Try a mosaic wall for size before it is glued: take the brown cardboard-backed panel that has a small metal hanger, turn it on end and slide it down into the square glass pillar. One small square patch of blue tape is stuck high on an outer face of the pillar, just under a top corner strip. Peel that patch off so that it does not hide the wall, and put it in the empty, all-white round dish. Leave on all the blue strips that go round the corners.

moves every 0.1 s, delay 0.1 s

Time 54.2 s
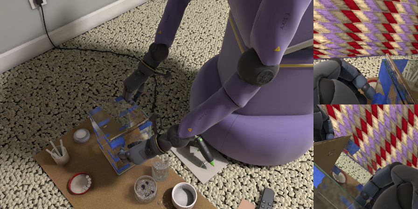C549 R478672405485598488421481442000t516532604i526544605m507544605e530582470 L476682358451571551567493574009t516472606i526447607m507447607e561595364

L507499499
L507499499
L507499499
L507499499
L507499498
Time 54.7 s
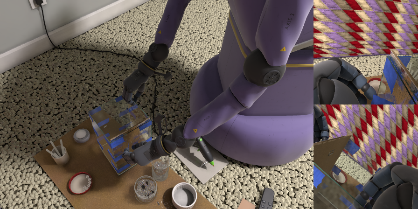C549 R478672405485598488421481442000t516532604i526544605m507544605e530582470 L480682357451571551567493574009t516472606i526447607m507447607e564595363

L506499496
L506499494
L507499493
L504499495i500500499
hold
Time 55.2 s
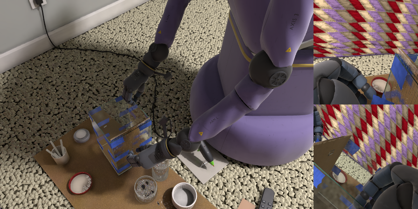C549 R478672405485598488421481442000t516532604i526544605m507544605e530582470 L484682355451571551567493574009t516472606i526447607m507447607e567595362

hold
hold
R503502504500500500500 L509498494499499495500t500506500i500494500m500494500
R502500502t503520492i500487493m500494497 L517498488499498490500t500518500i500479500m500482501
R502500501t501507498i500496498m500498499 L521498487499497488500t500529500i500468499m500471501
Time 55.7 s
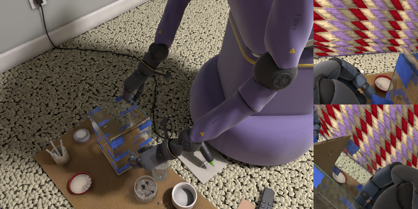C549 R478672405485598488421481442000t516532604i526544605m507544605e530582470 L485682354453573550566492574011t516473606i526446606m507446606e569594359

R502500501t500499500i500501500m500501500 L522499490499497488500t501531499i500456495m500470501
R502499502t500497500i500504500m500504500 L523499493498498488500i500460492m500477500
R501497502t500496500i500505500m500505500 L523499495498498488500t500514497i500469490e505487470
R500492501t501490501i500513501m500513501 L523499496499497488500t500507498i500478490e501486472
R501486501t501489501e493504519 L522499496499497488500i500485493
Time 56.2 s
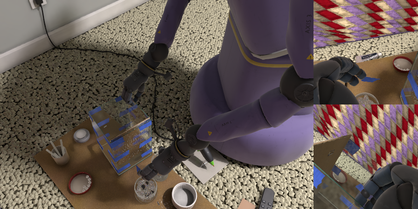C549 R478672405485598489421481442005t516528604i526548605m507548605e530583471 L499682348470584546558478579083t517508605i526401604m507401604e578588342

R501478501499500501500t500495501e490506529 L523499496499498487500i500489495m500508503
R501471504e488505533 L524500496499498487500i500492496
R503467511500500500500e490504538 L524500496499498488500i500494497
R504467520e493504542 L523500496499498488500i500496497
R504471529e495503545 L522500496499498488500i500498498
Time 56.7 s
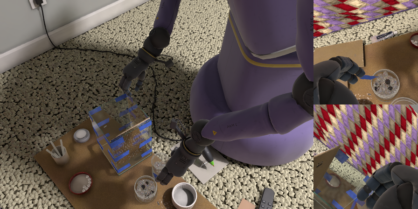C549 R479658408485598489421481442022t516521605i526559606m507559606e526586488 L512683346489589543547467582083t517512604i526398603m507398603e578582331

R505476535e496500546 L521501496499498488500i500499499
R506481536e498498543 L521507497499498488500i500500499
R505486531e500497535 L520512498499498490500i500501500
R503493519e501497519 L519514498499498491500i500501500
R502497507e500499506 L516515498499498491500i500501500
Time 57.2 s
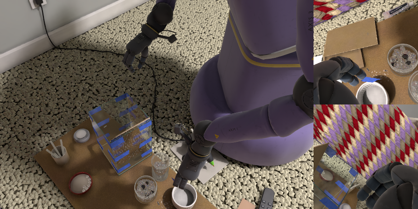C549 R481647425485598489421481442022t516521605i526559606m507559606e524586512 L524687344506591541536459584083t517511604i526403605m507403605e576580328

L513518499499499493500i500501500
L510520499499499496500i500501500
L506521500499500498500i500501500
L502521500i500501501
L500513500500500500500
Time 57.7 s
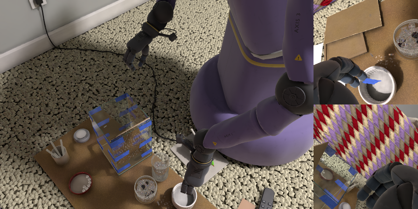C549 R481647426485598488421481442022t516521605i526559606m507559606e525585514 L530699343514590540531457585083t517511604i526406606m507406606e572585334

hold
hold
Li500501500
hold
hold
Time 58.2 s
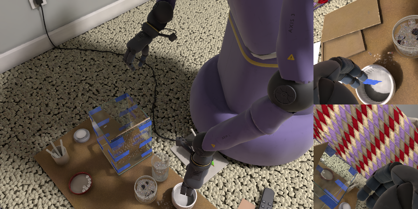C549 R481647426485598488421481442022t516521605i526559606m507559606e524585514 L529701343514590541530457585083t517511604i526407607m507407607e569587338

hold
R500500500
hold
hold
hold
L500511501
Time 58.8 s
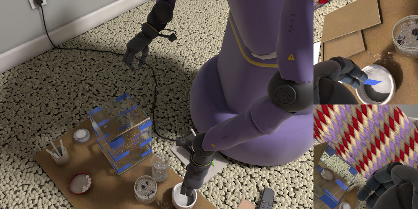C549 R481647426485598488421481442022t516521605i526559606m507559606e525585514 L529701343514590541530457585083t517511604i526408607m507408607e569587338

L499523502
L499523504
L500517503
L501513504501500500500
L501507505e469504532
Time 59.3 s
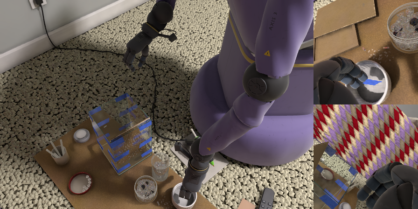C549 R481647426485598488421481442022t516521605i526559606m507559606e525585514 L529711344514590541530457585083t517511604i526408607m507408607e559592350

L502501505e480502522
L504499506
L502498504500500500500i500501500
hold
hold
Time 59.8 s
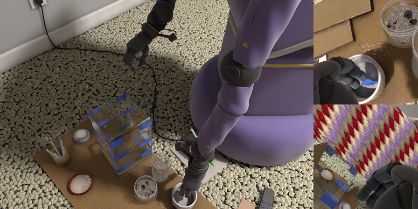C549 R481647426485598488421481442022t516521605i526559606m507559606e525585514 L530714347514590542531456584083t517511604i526408607m507408607e550593360

L501498500
hold
hold
hold
L503498501499505499500
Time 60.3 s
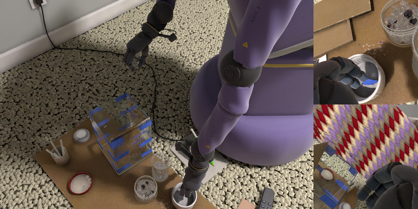C549 R481647426485598488421481442022t516521605i526559606m507559606e525585514 L530714347514590542530456584083t517511604i526408607m507408607e550593360

L506499503499510498500e506501496
L507499505499511498500
L508499505499511498500
L505498506499511498500
L504498505499510498500
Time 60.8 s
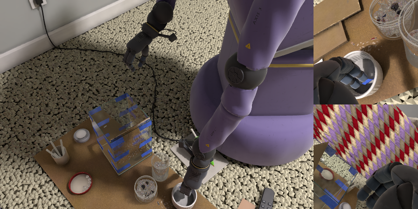C549 R481647426485598488421481442022t516521605i526559606m507559606e525585514 L533715349523590538542456579083t517511604i526408607m507408607e553594359

L502497505499506499500
L501497504500502500500
L500498502
hold
hold
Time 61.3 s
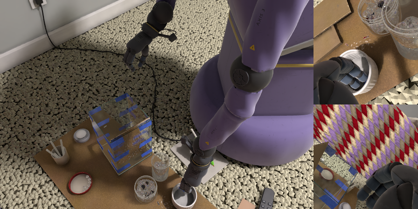C549 R481647426485598488421481442022t516521605i526559606m507559606e525585514 L534715350528590534549456575083t517511604i526408607m507408607e555594357

hold
hold
hold
hold
L501498502
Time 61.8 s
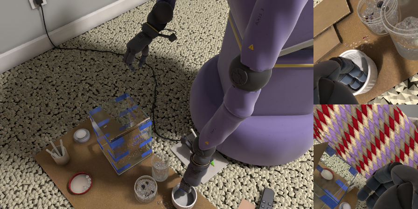C549 R481647426485598488421481442022t516521605i526559606m507559606e525585514 L534715351528590534549456575083t517511604i526408607m507408607e555594358

hold
hold
hold
hold
hold
hold
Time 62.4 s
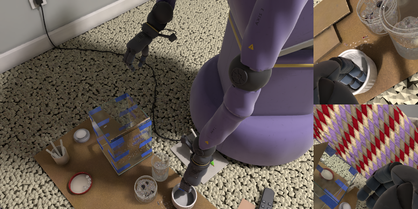C549 R481647426485598488421481442022t516521605i526559606m507559606e525585514 L534715351528590534549456575083t517511604i526408607m507408607e555594358

L500497499
L500496498
L501496498
L501496498
L500495497499500500500
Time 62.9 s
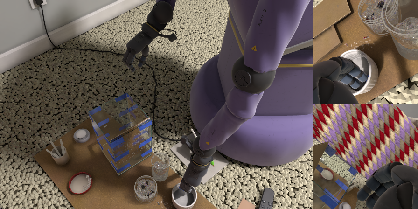C549 R481647426485598488421481442022t516521605i526559606m507559606e525585514 L534714350528589534549456575083t517511604i526408607m507408607e556593356

hold
hold
hold
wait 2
L501497501
hold
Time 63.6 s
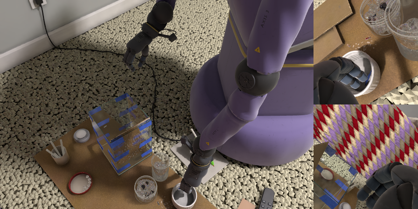C549 R481647426485598488421481442022t516521605i526559606m507559606e525585514 L534713350529590534549456575083t517511604i526408607m507408607e557593354

hold
L500498500
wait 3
L500498499
L500499497
L501499496
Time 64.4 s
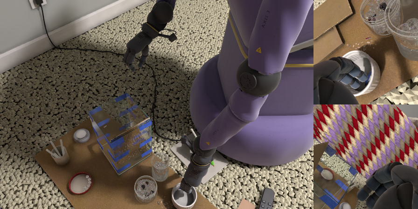C549 R481647426485598488421481442022t516521605i526559606m507559606e525585514 L534713350529590534549456575083t517511604i526408607m507408607e558593353

L501498496499500500500
L500498496
L500498497
hold
hold
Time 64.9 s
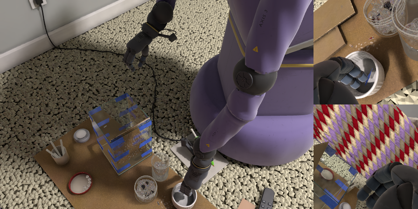C549 R481647426485598488421481442022t516521605i526559606m507559606e525585514 L534714347529590533549457576083t517511604i526408607m507408607e556593354

hold
L500493495499500500500
L499487490498499500500
R501498500 L498487485498499500500
L497491483498500501500
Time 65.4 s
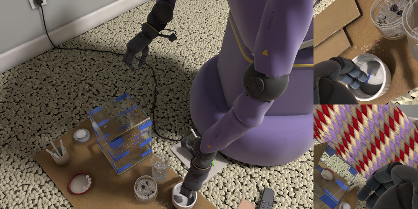C549 R481647426485598488421481442022t516521605i526559606m507559606e525585514 L534711344529591531548458577083t517511604i526408607m507408607e560592349

L498495482498500501500
L499498483498499500500
L498499487498499500500
L499498491498500501500
L500498493
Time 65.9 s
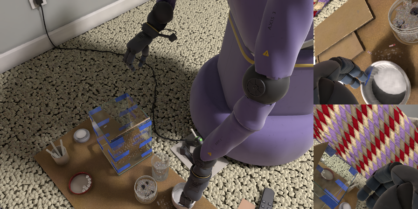C549 R481647426485598488421481442022t516521605i526559606m507559606e525585514 L532710335528592528548461579083t517511604i526408607m507408607e559591346

L500498494499500500500
hold
L500498500
Li500500499
Li500499500
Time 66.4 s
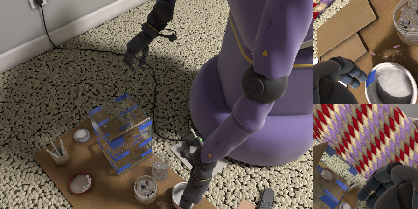C549 R481647426485598488421481442022t516521605i526559606m507559606e525585514 L532710333528592527548462579083t517511604i526408607m507408607e558591346

Li500499500
Li500500501
Li500501500
hold
hold
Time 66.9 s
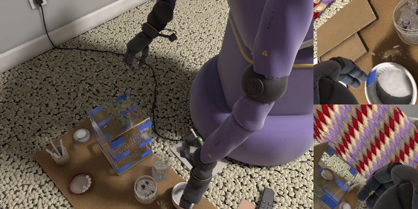C549 R481647426485598488421481442022t516521605i526559606m507559606e525585514 L532710333528592527548462579083t517511604i526408607m507408607e558591346

hold
L501498502
L501498503
L501498504
L500498504501500500500
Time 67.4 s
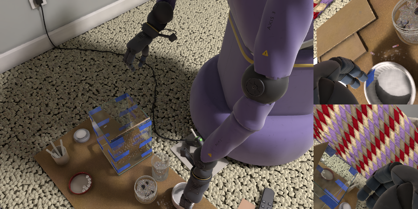C549 R481647426485598488421481442022t516521605i526559606m507559606e525585514 L532710334528592527548462579083t517511604i526408607m507408607e559591346

hold
hold
hold
L500498498i500499500
L500498495499500500500
L500498495
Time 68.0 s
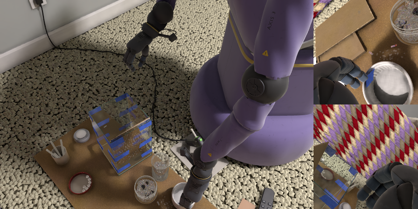C549 R481647426485598488421481442022t516521605i526559606m507559606e525585514 L532710334528592528548462579083t517511604i526408607m507408607e559591346

L500498495499500500500
L501499495
L501499496
L500498498499500501500i500501500
hold
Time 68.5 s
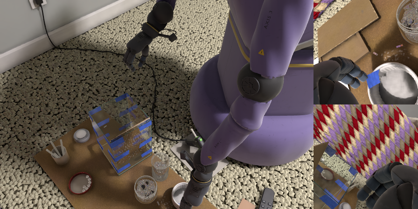C549 R481647426485598488421481442022t516521605i526559606m507559606e525585514 L532710331528592527548462579083t517511604i526408607m507408607e557591347

hold
hold
L501498503
L501497506501500500500
L501497507
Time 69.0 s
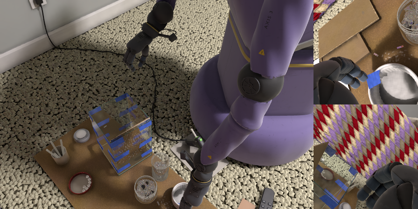C549 R481647426485598488421481442022t516521605i526559606m507559606e525585514 L532710332527593526548464580083t517511604i526408607m507408607e557591347

L501497506
L500497507501500500500
L500496506
L501497504
L501498502
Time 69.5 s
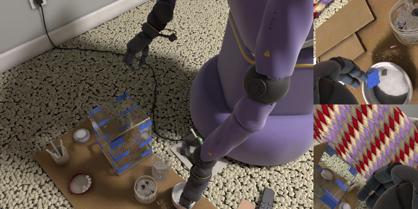C549 R481647426485598488421481442022t516521605i526559606m507559606e525585514 L532709335527592528548462579083t517511604i526408607m507408607e560591345

hold
hold
L500491504508500499500e499493484
L501485507515500497500e500487472
L502484507516500497500i500500499e500488476
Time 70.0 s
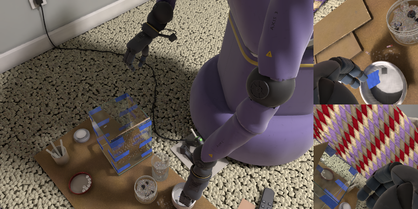C549 R481647426485598488421481442022t516521605i526559606m507559606e525585514 L532707337529589535548455576083t517511604i526408607m507408607e560589343

L502487509516500497500e500492485
L501490509515500497500e497497494
L501494509515500498500e494502503
L500497509512501499500e493505510
L499501509506501500500e494507514
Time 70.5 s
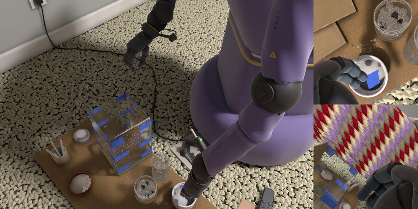C549 R481647426485598488421481442022t516521605i526559606m507559606e525585514 L533703342533574559545433559083t517511604i526408606m507408606e560586336

L500505507500500500500
L501507504496500501500
L501508502492500501500
L502509502488500502500i500500501
L500506502490500502500
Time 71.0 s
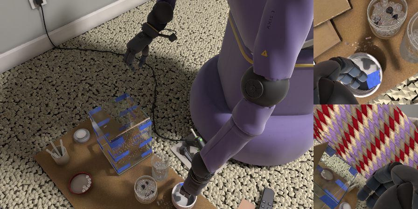C549 R481647426485598488421481442022t516521605i526559606m507559606e525585514 L533707345533577554546437562083t517511604i526408606m507408606e557589342

hold
L500499501498500501500
hold
L501498501500500500500i500501500
hold
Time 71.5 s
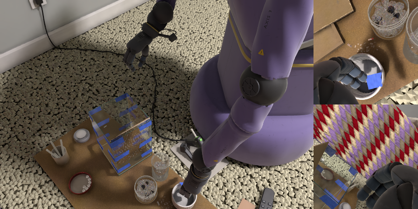C549 R481647426485598488421481442022t516521605i526559606m507559606e525585514 L533709345531582548547443567083t517511604i526408607m507408607e557590344

hold
hold
Li500500499
L500500501497500500500
L501504504493500501500
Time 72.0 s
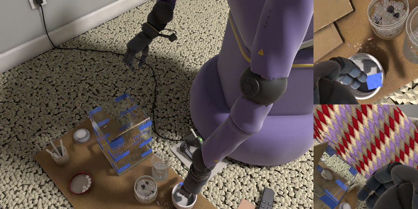C549 R481647426485598488421481442022t516521605i526559606m507559606e525585514 L533709345531582549547442567083t517511604i526408607m507408607e557590344

L501507506490500502500
L502508506489500502500
L501506506490500502500
L501503505
L501500503
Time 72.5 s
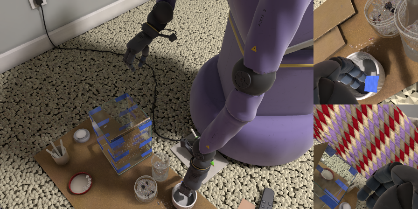C549 R481647426485598488421481442022t516521605i526559606m507559606e525585514 L534714347529590534548456576083t517511604i526408606m507408606e556593354

hold
hold
L500498500
hold
hold
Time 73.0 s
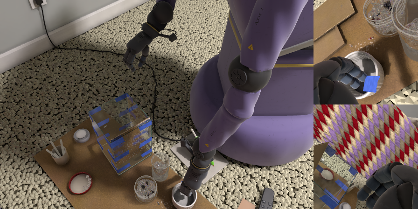C549 R481647426485598488421481442022t516521605i526559606m507559606e525585514 L534714347529590533548457576083t517511604i526408606m507408606e554593357

Li500500501
hold
hold
hold
hold
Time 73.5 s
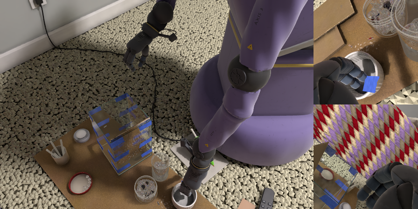C549 R481647426485598488421481442022t516521605i526559606m507559606e525585514 L533714348529590533548457576083t517511604i526408607m507408607e554593357

hold
Li500500499
hold
L501495500
L501493499
L501492497
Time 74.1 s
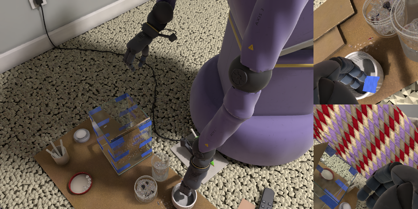C549 R481647426485598488421481442022t516521605i526559606m507559606e525585514 L533714348529590533548457576083t517511604i526408606m507408606e555593355

L500493499
L501495499499500500500
L500497500
hold
hold
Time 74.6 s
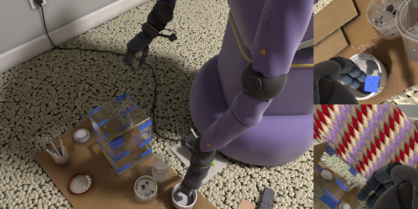C549 R481647426485598488421481442022t516521605i526559606m507559606e525585514 L534712347529590532548457576083t517511604i526408606m507408606e560592350

hold
Li500501500
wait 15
Li500500501
hold
hold
hold
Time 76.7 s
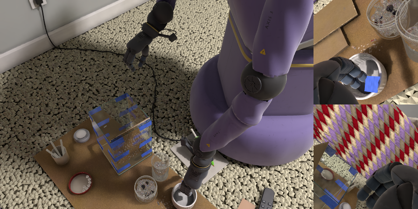C549 R481647426485598488421481442022t516521605i526559606m507559606e525585514 L534712347529590532548457576083t517511604i526408607m507408607e560592350

Li500500499
Lt500502499i500498498m500498498
Lt500509496i500491495m500491495
Lt499515491i500485491m500484490
Lt499516489i500483488m500483488
Lt500512490i500487490m500488490
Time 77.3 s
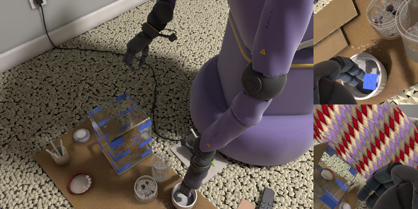C549 R481647426485598488421481442022t516521605i526559606m507559606e525585514 L534712347528590532548457576083t517518601i526400602m507400602e560592350

Lm500493494
Lt501503496i500496496
hold
Lt500501499i500498498
hold
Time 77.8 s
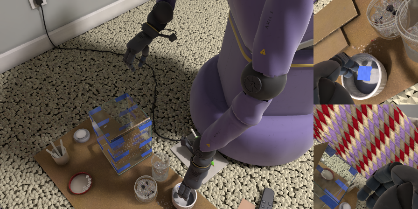C549 R481647426485598488421481442022t516521605i526559606m507559606e525585514 L534712347529590532548457576083t517530590i526387592m507387592e560592350

Le495499499
hold
hold
Le495499498
L500498500
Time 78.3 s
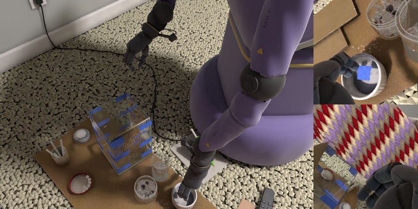C549 R481647426485598488421481442022t516521605i526559606m507559606e525585514 L533712347528590532548457576083t517531590i526387592m507387592e559592349

L499503501499500502500
L501507505498500502500
L504506507
L503502505e486503526
L500499503500501501500e490501516
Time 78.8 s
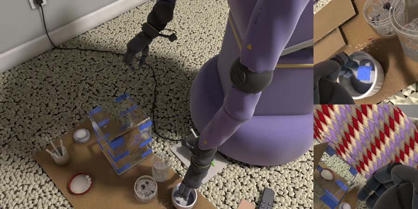C549 R481647426485598488421481442022t516521605i526559606m507559606e525585514 L534715348527591531549459577083t517531590i526387592m507387592e554594357

L498498502e496500505
L500498503e499500501
L498498503i500499500e498499498
L499496502e499496482
L501492502
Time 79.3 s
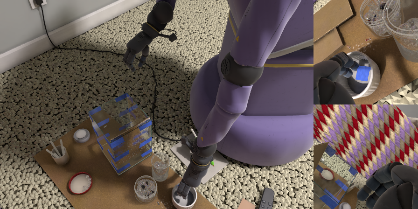C549 R481647426485598488421481442022t516521605i526559606m507559606e525585514 L534715349526591531550460577083t517531590i526387592m507387592e551594361

L501489503501500500500
L500489504
L500490505501500500500i500500499
L499491507501500500500
L499493507501500500500
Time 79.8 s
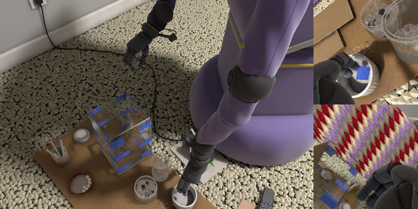C549 R481647426485598488421481442022t516521605i526559606m507559606e525585514 L533711351527591532550459576083t517531590i526387592m507387592e552590346

L499495507501500500500
hold
hold
L500498500
hold
